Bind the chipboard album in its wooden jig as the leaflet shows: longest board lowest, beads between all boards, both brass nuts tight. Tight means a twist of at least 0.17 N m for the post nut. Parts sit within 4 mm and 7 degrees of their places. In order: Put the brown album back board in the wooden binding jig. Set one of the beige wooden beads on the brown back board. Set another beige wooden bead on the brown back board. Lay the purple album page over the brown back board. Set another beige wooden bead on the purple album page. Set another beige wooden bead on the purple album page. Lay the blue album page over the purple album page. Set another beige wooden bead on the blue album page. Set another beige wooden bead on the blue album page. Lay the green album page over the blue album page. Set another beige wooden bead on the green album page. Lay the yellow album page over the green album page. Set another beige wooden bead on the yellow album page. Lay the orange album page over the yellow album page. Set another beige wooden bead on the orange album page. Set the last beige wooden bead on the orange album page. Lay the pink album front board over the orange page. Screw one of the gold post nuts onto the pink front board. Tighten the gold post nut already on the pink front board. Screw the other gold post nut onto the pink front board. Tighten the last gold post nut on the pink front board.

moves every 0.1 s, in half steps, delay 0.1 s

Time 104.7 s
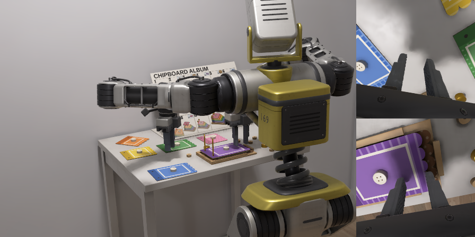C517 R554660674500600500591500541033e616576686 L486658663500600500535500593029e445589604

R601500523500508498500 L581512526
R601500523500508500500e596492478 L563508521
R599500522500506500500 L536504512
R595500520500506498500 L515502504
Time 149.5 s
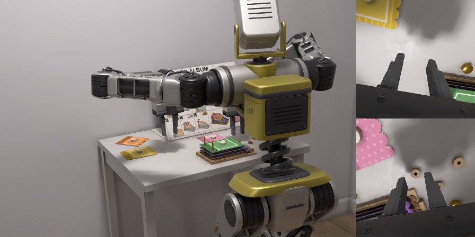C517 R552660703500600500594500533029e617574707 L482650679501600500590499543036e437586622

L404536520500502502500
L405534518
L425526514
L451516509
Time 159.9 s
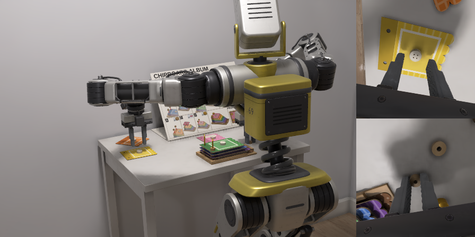C517 R563667697500600500595500533016e624575706 L453660684500600500591500542036e435590616

R481450490500498500500
R461434478500496498500
R442430466500494498500
R429436457500494500500
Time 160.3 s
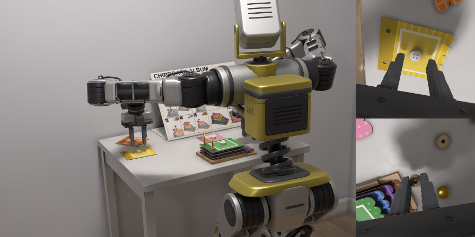C517 R559657695500600500594500534016e622570705 L453660684500600500591500542036e435590616

R423438454500494500500e427464492
R421440454500494500500e424466488
R416454451500494500500e416478485
R412470447500492500500e412486481
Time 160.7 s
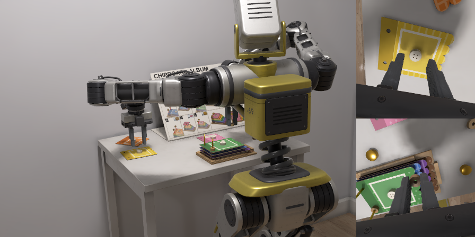C517 R542643685501600500592499538016e607562703 L453660684500600500591500542036e435590616

R410484445500492502500
R412496447498492502500
R431500459498494502500
R455500475
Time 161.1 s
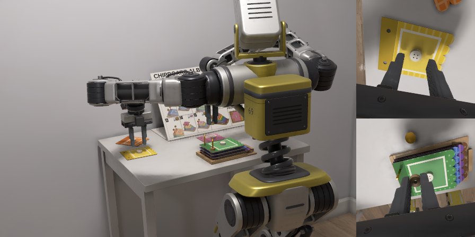C517 R523639673501600500590500544016e586562698 L453660684500600500591500542036e435590616

R479500488500498500500
hold
hold
hold
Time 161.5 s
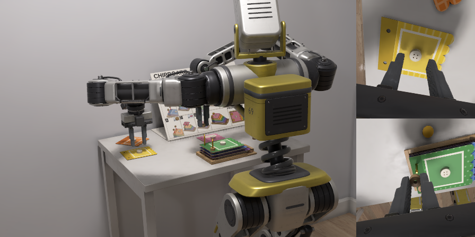C517 R517639669501600500589500546016e580563696 L453660684500600500591500542036e435590616

hold
hold
R502502502
hold
hold
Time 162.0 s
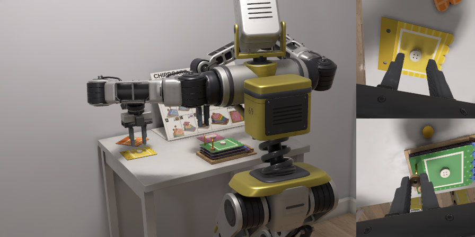C517 R517639670501600500589500546016e580563696 L453660684500600500591500542036e435590616

hold
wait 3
R502514496 L502516498
R503530494 L502532498500502500500
R501532494500500502500 L502536498
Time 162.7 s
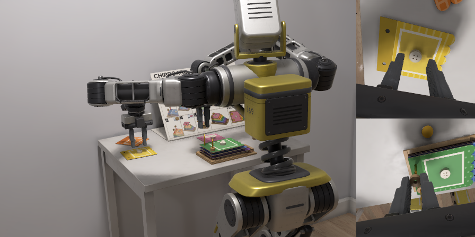C517 R517641669501600500589500546016e580564696 L453662684500600500591500542036e435590616

R500524498 L500530500
R502522500 L500516500
R500526500 L500506500500500500464
R500542500
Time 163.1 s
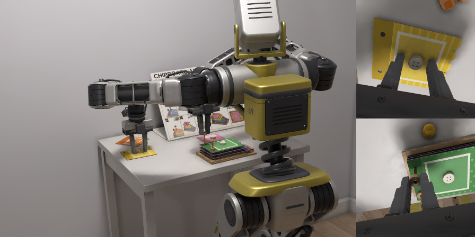C517 R517647669500600500589500546016e579566697 L453667684500600500591500541034e436592617

R500552500e484522498
R498542500
R500522500
R502510500
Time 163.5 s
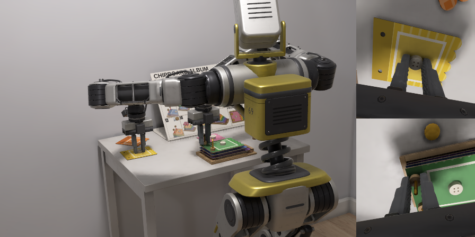C517 R517656669500600500589500545016e577571697 L453668684500600500591500541020e436592617

R500502500
hold
hold
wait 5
R500500498500500500515
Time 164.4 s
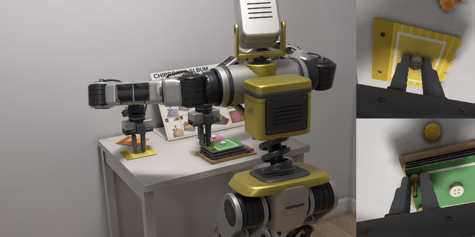C517 R517657669500600500589500546016e577571697 L453668684500600500591500541020e436592617

R500500498500500500513
hold
hold
R500490500 L502492500
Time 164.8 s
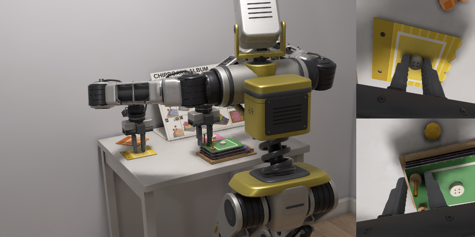C517 R517657669500600500589500546029e576571697 L453668684500600500591500541020e436592617

R500472500 L504476500
R505450506 L518456498
R515432510 L540436494e498474498
R535442524500502500500 L557426490500498500500e498470504
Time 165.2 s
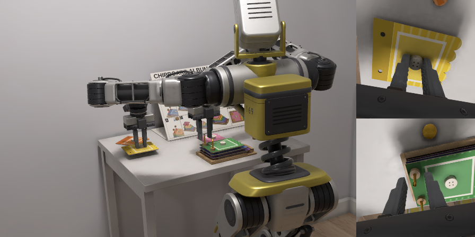C517 R518649669500600500589501546029e578568697 L456661684500600500591500541020e435591616

R561474540500504498500 L569428489e503474508
R580504554500504498500 L579438488e506480519
R589518559500506500500 L589450487e509478527
R589522559500506500500 L595468486498498498500e514486541
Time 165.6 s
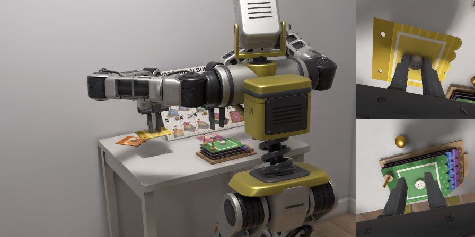C517 R532644679500600500590500543029e593563701 L473645681500600501591500542020e436585618

R589524559500504500500 L601486485e519492550
R589524559500504498500 L603496485
R591524559500504498500 L603500483500500500500
R589522559500504500500e592510492 L603500483500498500500
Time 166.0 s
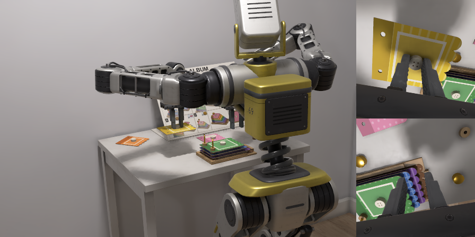C517 R552649692500600500592500540029e614565705 L495642678500600500590500543020e440582629

R589524559502506500500 L603500483
R589522559502506498500 L603500485
R589522559500504498500 L603500485
R589524559500504500500e584536473 L601500485500498498500e568492569
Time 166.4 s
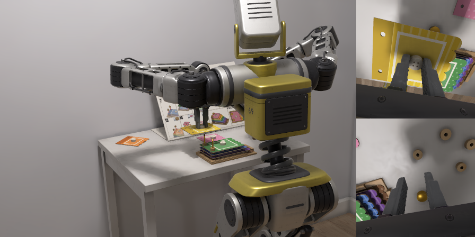C517 R572654705500600500593500536029e635569702 L518642674499600500590501543020e450582645

R589524559500506500500e579536469 L599500483
R576520550 L585500487
R554514536502502498500 L559500490
R530506521502502498500e519516490 L532500495
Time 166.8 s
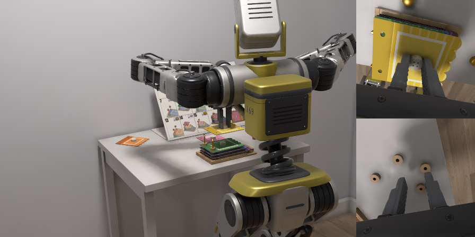C517 R589659717499600499594501533029e651575696 L538642671500600499590501544020e466580659

R511502509 L512500499
hold
hold
hold
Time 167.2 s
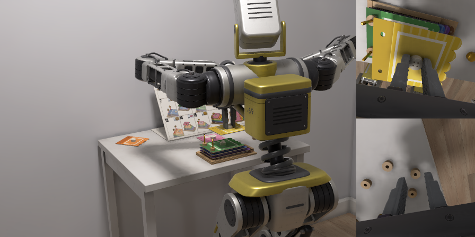C517 R592660719500600500594500533029e654578695 L541642671500600500590500544020e469581661

L500500500
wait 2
L492502497
L483504494
L473506491
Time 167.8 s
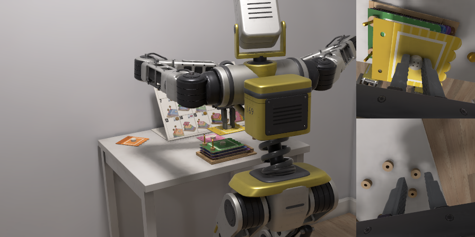C517 R592660719500600500594500533029e654577695 L539643670500600500590500544020e469581661

L467506489
L471506489
L479506492
R502500500 L490508497
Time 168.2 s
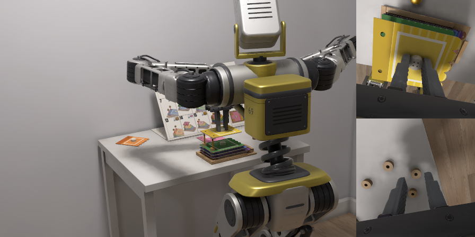C517 R592660719500600500594500533029e654577695 L533644668500600500590500544020e463581657

L498510498
L500512500
L500514500
L500510500
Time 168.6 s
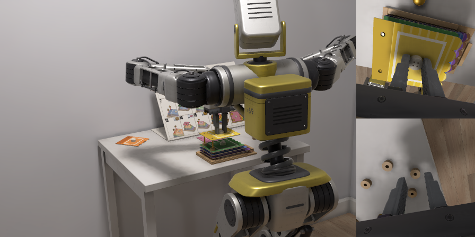C517 R592660719500600500594500533029e654577694 L532646668500600500590500544020e461583656

hold
hold
R500518498 L500516500
R500534496 L500534500
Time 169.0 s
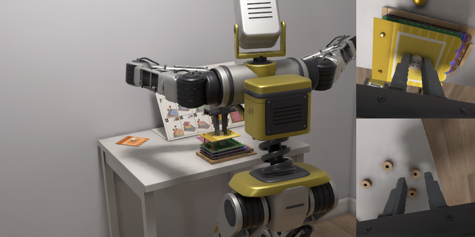C517 R592660719500600500594500533029e654577694 L532648668500600500590500544020e462584656

R500536498 L500534500
R500528500 L500526498502498500500
R500516500 L500514500
R500504500 L500504500500500500500
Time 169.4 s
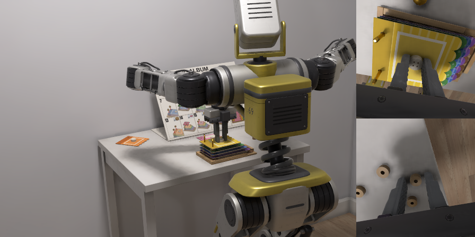C517 R592667718500600500594500533029e653580696 L532655667500600500589500545020e462587656

hold
hold
R500500500500500500480
hold
hold
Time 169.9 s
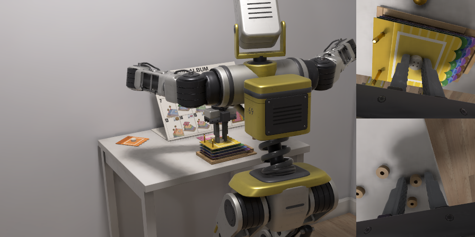C517 R592667718500600500594500533021e653581696 L532655668500600500589500545020e462588656

hold
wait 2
L500500500500500500516
hold
hold
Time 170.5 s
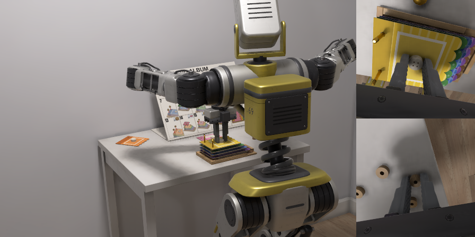C517 R592667718500600500594500533017e653581696 L532655668500600500589500545036e462588656

hold
R498490498 L498490500
R496472496 L496474502500498500500
R487450487 L483458510500486500500
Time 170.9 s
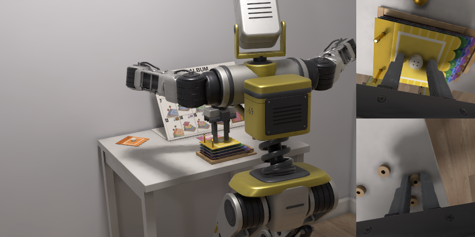C517 R592666718500600500594500533017e653580696 L532653668500600500589500545036e462587656

R469430471500498500500 L460444524500470500500
R453418459e482460504 L438452537500456500500
R444420450498496500500e469458509 L420476547500442500500
R438430444498496500500e461458512 L411494552500436500500
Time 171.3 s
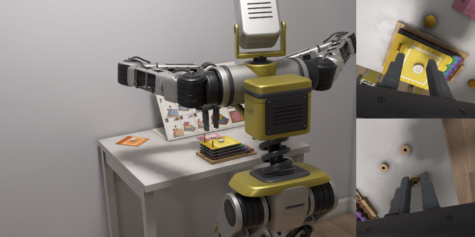C517 R584650711500600501594500534017e652574695 L522643674500600500574500567036e455582650

R433442439498496500500 L409500554500434500500
R429460433498496500500 L409500554500434500500e472498463
R424482428500496500500 L409500554500434500500e476496466
R420496426500496500500 L409500554500434502500e483498476
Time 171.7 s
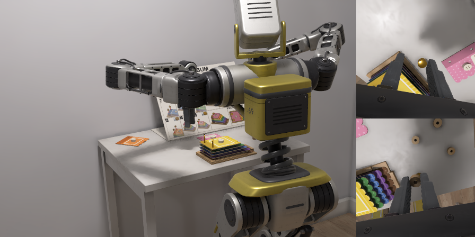C517 R569639697500600500593500537017e640566699 L501643686501600500532500595036e447582640

R418500426498494500500 L409500554500434502500
R418500426498494502500 L409500554500436500500
R420500426 L409502554500436500500
R420500426500496502500e393488493 L411504554502434502500
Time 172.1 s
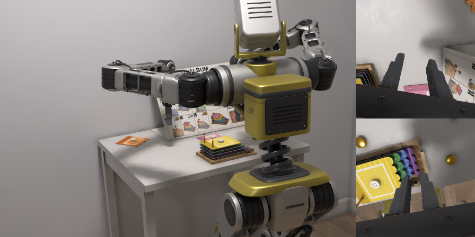C517 R551639680500600500591500540017e618562703 L481643698501600499482501598036e444582636

R418500426500494500500e390490486 L413510553502434502500
R418498426500494500500e391496477 L415524551500438500500
R420500428498496502500e401502472 L419540549500442500500
R433500439498496502500 L425552548500444502500
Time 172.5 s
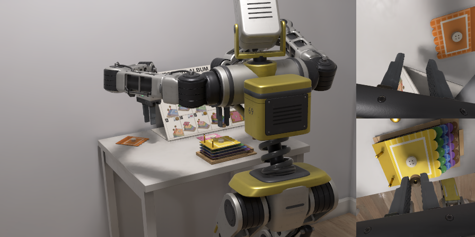C517 R533639664501600500590499544017e593560700 L461647709501600499437501578036e445584638

R453500455 L426556546502446502500
R473500475 L436552541502454502500
R489500489 L453540531500464502500
L474524521500478502500
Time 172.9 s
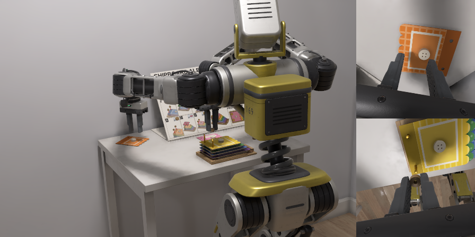C517 R524639655500600500589500545017e580561695 L446658718501600499412501548036e451591646

L491510509
hold
hold
hold
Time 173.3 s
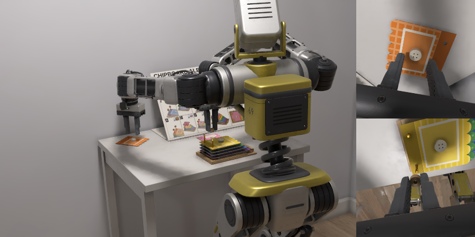C517 R524639655500600500589500545017e579561695 L444660719500600500409500543036e454593649

hold
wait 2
R502516500
R502530500
R502530500
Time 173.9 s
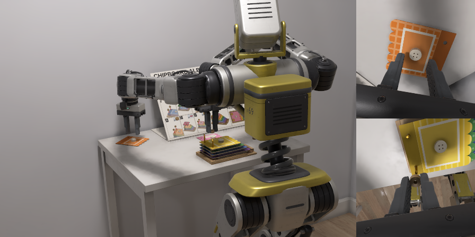C517 R524641655500600500589500545017e579562695 L444660720500600500410500543036e454593649

R502526500
R500524498
R500526500
R500530500
